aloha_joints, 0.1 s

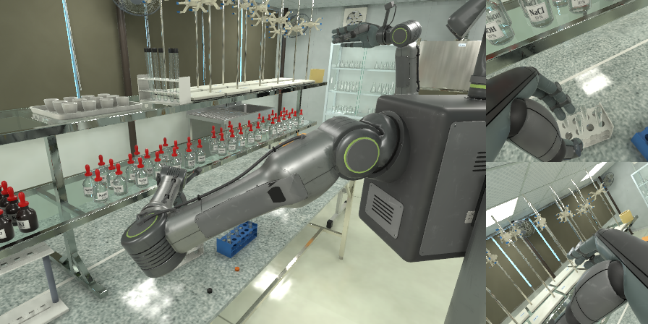R joints 75 10 108 20 -88 85, 725 8 860, 44 87 -24, 89 -38 25, 114, tips 18 -13 147, 25 124 148, 5 125 149, -15 125 145, -33 123 122. L joints -1 62 100 50 -57 56, 562 607 225, 16 -33 -93, -80 -59 8, 39, tips 18 -27 148, 28 -84 150, 7 -83 150, -12 -48 78, -25 -46 71. Torso joints 907. Camera -455 572 793, 93 -17 -33, -17 -99 2
[-0.021, 1.087, 1.752, 0.873, -1.002, 0.981, 0.34, 0.018, -0.027, 0.148, 0.028, -0.084, 0.150, 0.007, -0.083, 0.150, -0.012, -0.048, 0.078, -0.025, -0.046, 0.071, 1.314, 0.177, 1.882, 0.352, -1.531, 1.479, 1.00, 0.018, -0.013, 0.147, 0.025, 0.124, 0.148, 0.005, 0.125, 0.149, -0.015, 0.125, 0.145, -0.033, 0.123, 0.122, 0.907]

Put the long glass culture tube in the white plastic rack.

[0.134, 0.935, 1.829, 0.707, -1.300, 1.017, 0.29, 0.018, -0.030, 0.147, 0.028, -0.080, 0.149, 0.007, -0.081, 0.149, -0.012, -0.048, 0.078, -0.025, -0.046, 0.071, 1.314, 0.178, 1.883, 0.353, -1.532, 1.480, 1.00, 0.018, -0.013, 0.147, 0.025, 0.124, 0.148, 0.005, 0.125, 0.149, -0.015, 0.125, 0.145, -0.033, 0.123, 0.122, 0.907]
